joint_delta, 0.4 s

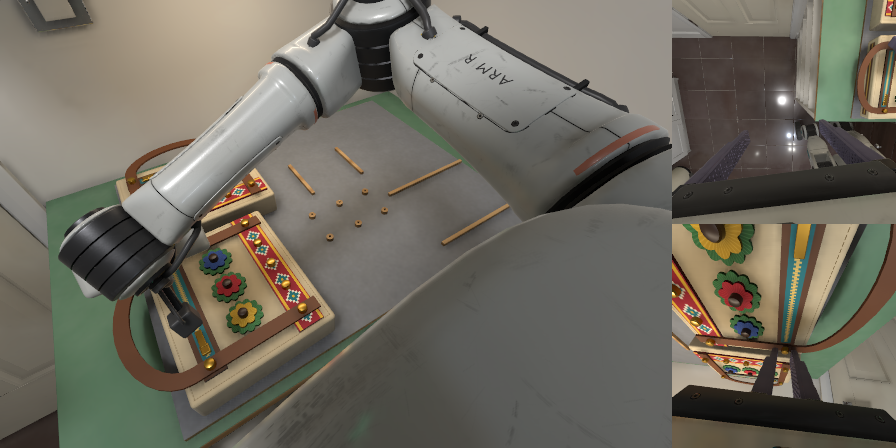R joints 99 16 -112 109 -130 81 112, 532 -49 85, 66 -9 -75, 16 99 1, 23. L joints 145 60 -126 113 118 -93 45, 380 300 247, 0 0 -100, 0 -100 0, 128. Torso joints 372. Base. Head -41 48. Camera 129 -52 489, 50 -44 -75, -66 -75 0

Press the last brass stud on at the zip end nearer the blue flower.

R509503510502514505491500 L500500500501499501500500 B500500500 E500500
